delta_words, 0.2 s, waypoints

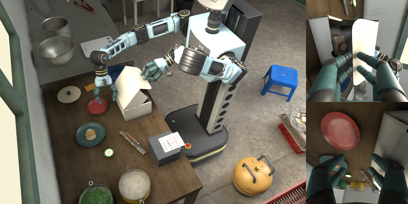R -241 927 798, 7 91 -41, 92 9 38, 59, tips 19 -36 131, 19 39 131, -19 36 131, -19 -36 131. L -40 840 876, -82 42 -38, -39 -91 -17, 6, tips 19 7 129, 19 -15 133, -19 -15 133, -19 7 129. Base. Camera 1012, 0 77 64, 100 0 0

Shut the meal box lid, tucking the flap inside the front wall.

R right 1 down 1 tipaway 0 open 6t500499499i500506500m500501500r500499501 L left 2 down 11 near 1 tipaway 1 tipright 2 open 32t500523501i500484497m500483497r500525501 B500500500
